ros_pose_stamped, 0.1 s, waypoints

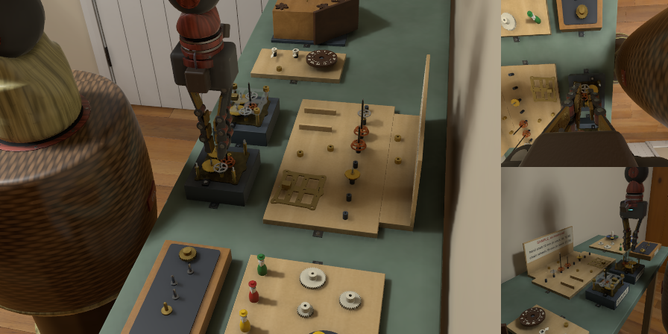R 342 -29 105, 0 0 -100, -98 19 0, 12. Camera 499 -851 744, -10 76 -64, 100 6 -8
pose: {position: {x: 0.3417, y: -0.0288, z: 0.1055}, orientation: {x: 0.637, y: -0.771, z: 0.002, w: 0.001}}
gripper: {position: 0.0120}

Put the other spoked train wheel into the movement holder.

pose: {position: {x: 0.3542, y: -0.0198, z: 0.1295}, orientation: {x: 0.636, y: -0.772, z: 0.001, w: 0.001}}
